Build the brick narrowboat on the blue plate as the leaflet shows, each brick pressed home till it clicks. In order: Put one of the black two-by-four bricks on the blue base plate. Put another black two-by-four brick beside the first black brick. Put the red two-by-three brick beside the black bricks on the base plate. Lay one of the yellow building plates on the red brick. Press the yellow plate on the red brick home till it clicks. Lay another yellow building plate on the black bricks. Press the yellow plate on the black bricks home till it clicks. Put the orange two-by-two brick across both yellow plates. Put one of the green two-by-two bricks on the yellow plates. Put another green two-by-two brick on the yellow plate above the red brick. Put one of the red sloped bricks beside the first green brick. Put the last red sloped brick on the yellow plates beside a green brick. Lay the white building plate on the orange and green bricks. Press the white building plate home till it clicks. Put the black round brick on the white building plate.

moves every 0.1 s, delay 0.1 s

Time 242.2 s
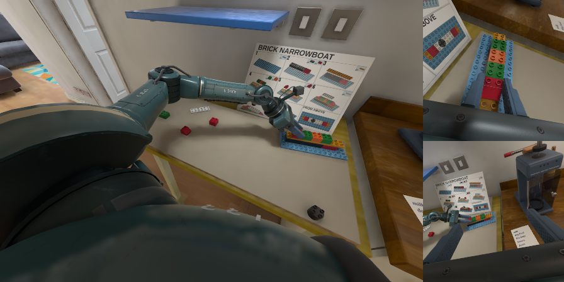C547 R605509251532537587593505464110e616546164 L585588350580557480474501403030e468546353 E541547

hold
hold
L499515500500501502500
L500506500500501501500
L500503500
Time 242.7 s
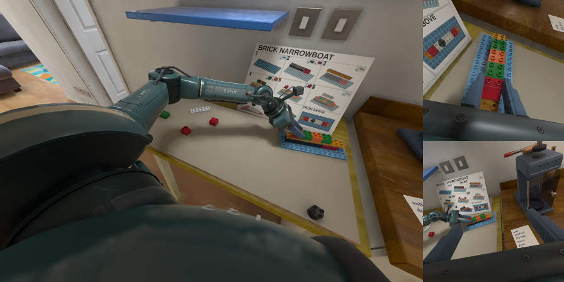C547 R605509251532537587593505464110e616546164 L585588350580557479474501403030e468546353 E541547

L500501500500500500516
L500501500500500500500
hold
hold
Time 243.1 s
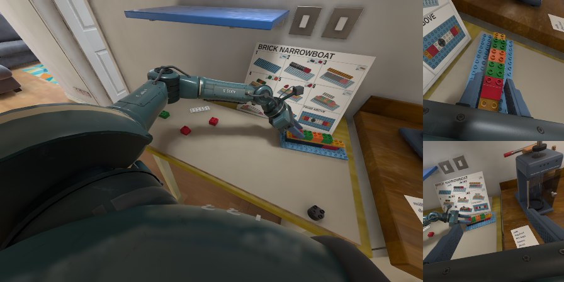C547 R605509251531538587593505464110e615545163 L585588349579557479474501403043e468546352 E541547

L500498500
L499491500
L497483500
L485478502500501500500
